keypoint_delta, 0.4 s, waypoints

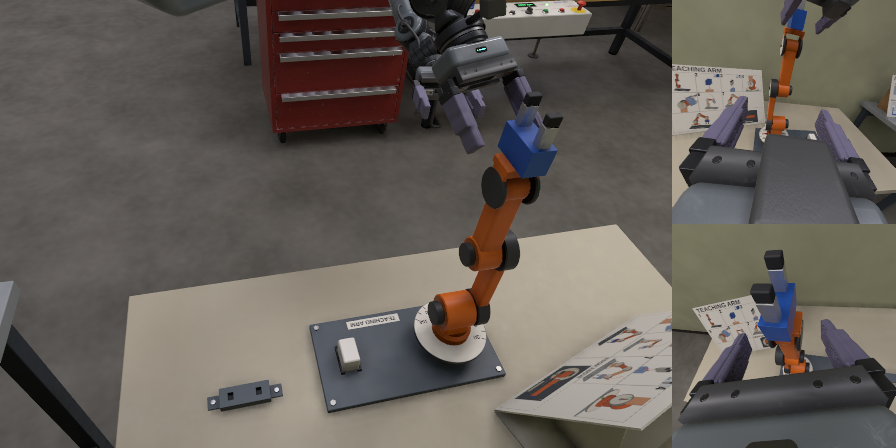R 239 351 521, 40 55 -73, -88 0 -48, 94. L 243 473 770, 8 0 -100, -100 0 -8, 94. Base. Camera 1558, 3 72 70, 100 -5 0

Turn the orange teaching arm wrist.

R523509497479498471465498503 L500500500 B500500500
